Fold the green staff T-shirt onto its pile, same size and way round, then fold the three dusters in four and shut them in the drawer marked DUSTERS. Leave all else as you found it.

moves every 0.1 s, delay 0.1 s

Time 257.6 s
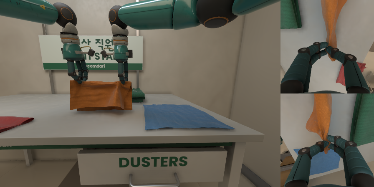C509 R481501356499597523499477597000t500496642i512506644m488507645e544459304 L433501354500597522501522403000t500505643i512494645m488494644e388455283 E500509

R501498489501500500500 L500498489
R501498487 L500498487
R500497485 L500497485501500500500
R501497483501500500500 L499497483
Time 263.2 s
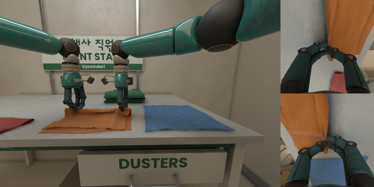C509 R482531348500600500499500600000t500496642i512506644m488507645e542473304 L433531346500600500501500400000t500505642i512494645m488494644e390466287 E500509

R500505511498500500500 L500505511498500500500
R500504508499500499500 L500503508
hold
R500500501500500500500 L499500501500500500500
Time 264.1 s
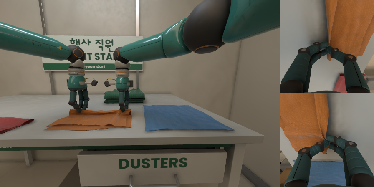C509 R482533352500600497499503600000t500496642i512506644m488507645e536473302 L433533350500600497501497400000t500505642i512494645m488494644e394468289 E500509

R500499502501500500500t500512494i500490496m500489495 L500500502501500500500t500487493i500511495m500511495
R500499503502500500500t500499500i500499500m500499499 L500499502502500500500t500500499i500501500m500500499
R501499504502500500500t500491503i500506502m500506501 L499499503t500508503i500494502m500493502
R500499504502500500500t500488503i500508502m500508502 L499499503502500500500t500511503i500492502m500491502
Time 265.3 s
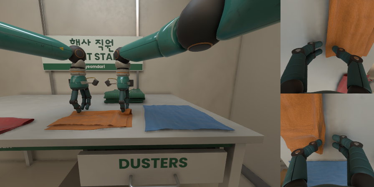C509 R482532357500600500499500600028t500477645i512522647m488522647e531472300 L433532354500600500501500400028t500523646i512478647m488478647e395468291 E500509

R500500504t500495500i500505500m500505500 L500499504t500505500i500495500m500495500
R500500503i500504500 L500499503
R500499502t500497500i500504500m500503500 L500500503t500503500i500496500m500496500
R499499502i500502500 Lt500502500
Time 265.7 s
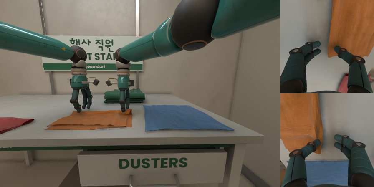C509 R482532358500600500499500600038t500472645i512527647m488527647e528472299 L433532356500600500501500400037t500528646i512474647m488473647e397468291 E500509

L500500501
hold
hold
hold
R502500501502500500500
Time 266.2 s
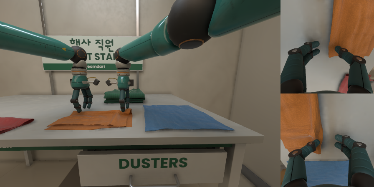C509 R482532358500600500499500600039t500471645i512528647m488528647e526472298 L433532356500600500501500400040t500529646i512472647m488472647e397468292 E500509

R503499502504500500500 L500498500
R505498504505500500500 L500496500
R506498504507500500500 L500494500
R508501505507500500500 L500493499
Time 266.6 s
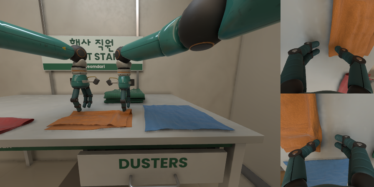C509 R483531360500600508499492600039t500471645i512528647m488528647e536472302 L433531356500600500501500400040t500529646i512472647m488472647e397468291 E500509

R509503506507500500500 L500491498
R507503505506500500500 L500490497
R505502504505500500500 L500490496
R503500502e509497502 L500491497
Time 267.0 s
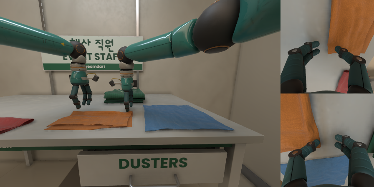C509 R486533362500599517499483599039t500471645i512528647m488528647e543473304 L433527355500600500501500400040t500529646i512472647m488472647e396466291 E500509

R501497501 L501493498
R500493500 L501494498
R500489500 L502493498
R500489499 L502495498
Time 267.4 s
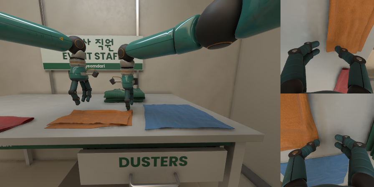C509 R487529362500598517499483598039t500471645i512528647m488528647e544470305 L434523354500600500501500400040t500529646i512472647m488472647e395464291 E500509

R500488499 L502496499
R500489499
R500493499 L501499499
R500496499
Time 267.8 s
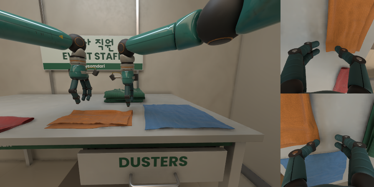C509 R487525362500598517499483598039t500471645i512528647m488528647e545468305 L434521354500600500501500400040t500529646i512472647m488472647e395463291 E500509

hold
hold
hold
R505499499 L506500500
R512498497499500500500 L514499499e507496505
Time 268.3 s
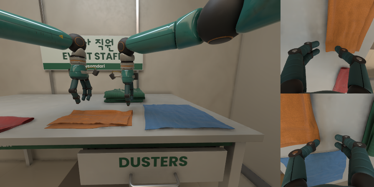C509 R487524362500598517499483598039t500471645i512528647m488528647e546467305 L435521354500600500501500400040t500529646i512472647m488472647e396463291 E500509

R521496495 L523497498
R527495493498500501500 L529497497501500500500i500501500m500501500
R534493491497500500500e538494501 L537497496
R540493490496500500500i500499500e540493500 L544496496t500499500
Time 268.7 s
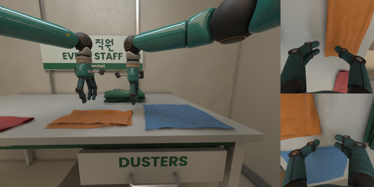C509 R497522359499599515499485599039t500471645i512528647m488528647e559466306 L445520353500600501501501400040t500529646i512472647m488472647e401462294 E500509

R544494491496500500500 L547496497
R545496492496500500500 L548498497
R544497494496500500500 L547499498501500500500
R544499495497500500500 L547499498
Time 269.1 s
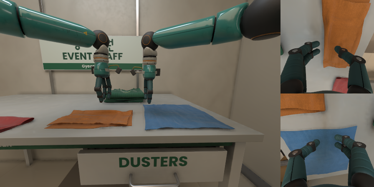C509 R515520355500599510499490599039t500471645i512527647m488528647e577465304 L465519352500600501501501400039t500528646i512472647m488473647e413462300 E500509

R545500495497500500500 L547500498
R545501495e535498488 L548501499
R545500496498500500500e533497487 L548501499
R545501497497500499500e528496487 L547501499
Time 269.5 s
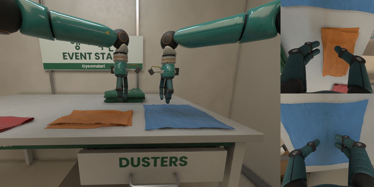C509 R535520353499600507499493600039t500471645i512527647m488528647e593465299 L486519351500600501501501400039t500528646i512472647m488473647e430463305 E500509

R545501497497500499500 L547502499
R544501498498500500500 L545502499
R539503498498500500500 L539504499
R531501500 L533502500
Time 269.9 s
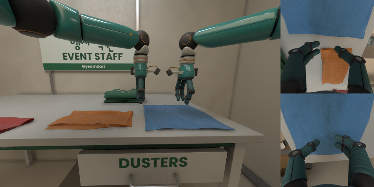C509 R554521352500600503499497600039t500471645i512527647m488528647e604465293 L506521351500600501501501400039t500528646i512473647m488473647e448464306 E500509

R523501500499500500500 L524502500
R516501500499500500500 L517501500500500500500
R509500500 L508501501
hold
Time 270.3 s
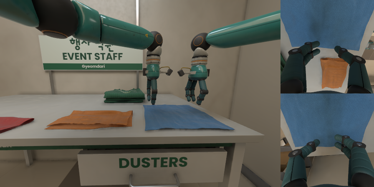C509 R563521352499600502498498600039t500471645i512527647m488528647e607465290 L515521351500600501501501400039t500528646i512473647m488473647e456464305 E500509

L500500500
hold
R500501501 L500500500
R500503501 L501502501
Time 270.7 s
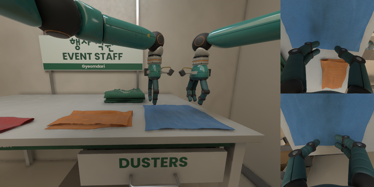C509 R564521352500600502499498600039t500471645i512527647m488528647e608465290 L516521351500600501501501400039t500528646i512473647m488473647e456464305 E500509

R501506501 L501505502
R502509502 L501509503
R502512503 L502512505
R502514503 L502513505
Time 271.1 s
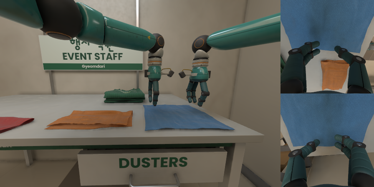C509 R564524353500600502499498600039t500471645i512527647m488528647e607467290 L516524352500600501501501400039t500528646i512473647m488473647e458466304 E500509

R502514502 L502513503
R501513501 L501514502
R501512501 L501514502
R501512501 L501513501
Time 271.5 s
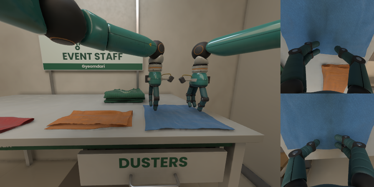C509 R565530353500600502499498600039t500471645i512527647m488528647e607470291 L517530353500600501501501400039t500528646i512473647m488473647e460469304 E500509

R500512500 L500512501
R500509500 L500511500
R500506500 L500507500
Rt500501500 L500503500
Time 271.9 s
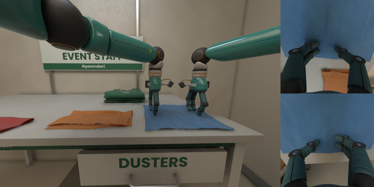C509 R565534354500600502499498600039t500471645i512527647m488528647e607471291 L517535353500600501501501400039t500528646i512473647m488473647e461472304 E500509

Rt500501500
L500501500499500500500
Rm500499500
hold
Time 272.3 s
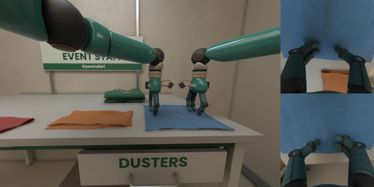C509 R565534354500600502499498600039t500472645i512527647m488528647e607471291 L517535353500600501501501400038t500528646i512473647m488473647e461472304 E500509

Lt500499500i500501500
Rt500506499i500495499m500495499 L500502501t500495499i500504499m500504499
Rt500512497i500490498m500490498 Lt500490497i500508498m500508498
Rt500520493i500484495m500484495 Lt500483495i500513497m500513497
Rt500520493i500484495m500484495 Lt500483494i500514496m500514496
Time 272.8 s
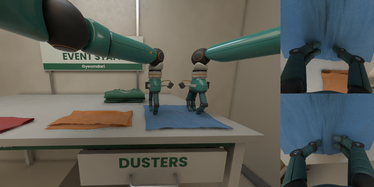C509 R565535354500600502499498600019t500483642i512518645m488518645e607472291 L517536354500600501501501400022t500519643i512479645m488480645e461472304 E500509

Rt500510497i500490498m500490498 Lt500490497i500509498m500509498
Rt500486506i500511504m500511504 Lt500498500i500504500m500503500
Rt500482507 Lt500516506i500489504m500489504
Rm500512503 L500500500
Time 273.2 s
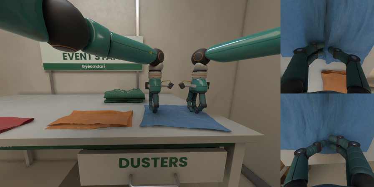C509 R565535354500600502499498600018t500482644i512518645m488518645e607472291 L517536353500600501501501400010t500513642i512486644m488486644e461472304 E500509

Rt500492502i500507501m500507501
Rt500494502 Li500494501m500494501
R500500500t500494501m500501500 L500500500t500506501i500495501m500495501
Rt500494501 Li500495501
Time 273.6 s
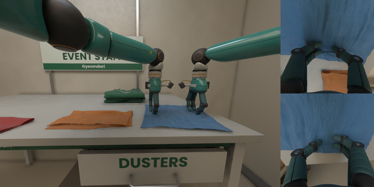C509 R565534354500600502499498600031t500476645i512524646m488524646e607471291 L517535354500600501501501400028t500522645i512478646m488477646e461472304 E500509

R500501500i500499500 Lt500506501m500496501
Rt500497501i500499500 L500501500i500496501
Rt500498501
Rt500497501i500501500m500501500 Lt500504501i500498500
R500499500 L500499500
R500497500i500502500 L500498500i500498500m500498500
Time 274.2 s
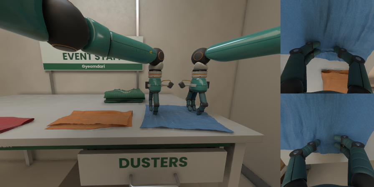C509 R565534354500600502499498600035t500472646i512524646m488524646e607471291 L517535353500600501501501400036t500527646i512474647m488475647e461472304 E500509

R500496500500501500500t500499500m500501500 L500496501500501500500i500501500m500499500
R500496499500502500500t500501499i500502500m500501500 L500495501500502500500t500499500i500501500
R500497498500504500500i500501500m500501500 L500496500500504500500m500501500
R500498496500505500500i500502500m500502500 L500497501500505500500t500500499i500499500m500499500
